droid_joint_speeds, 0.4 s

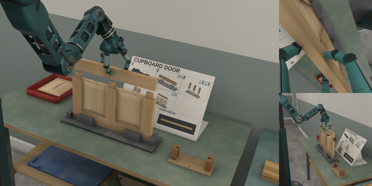R joints -79 28 91 -36 -97 -128, 236 451 299, 1 0 -100, -96 -27 -1, 63, tips 0 -57 154, 5 3 149, -49 28 152. Torso joints 841. Base. Camera 566 -855 905, -14 88 -46, 98 19 7

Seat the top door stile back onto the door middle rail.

[0.00, -0.02, -0.06, 0.00, 0.06, 0.04, 0.60, 0.000, 0.000, 0.000, 0.000, 0.000, 0.000, 0.000, 0.000, 0.000, 0.000, 0.000, 0.000, 0.000]
